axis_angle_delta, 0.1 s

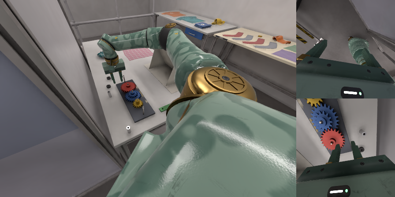R 508 -447 965, -1 -1 -100, 62 79 -1, 34. L 410 389 1099, 0 -1 -100, 0 -100 1, 110. Base. Head -62 48. Camera 100 -70 1382, 31 -59 -74, -88 -47 0

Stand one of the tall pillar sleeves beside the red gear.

right position: 0.3 0.5 0.0; rotation: 0.00 0.00 -1.00 10.0
left position: 0.0 0.0 0.0
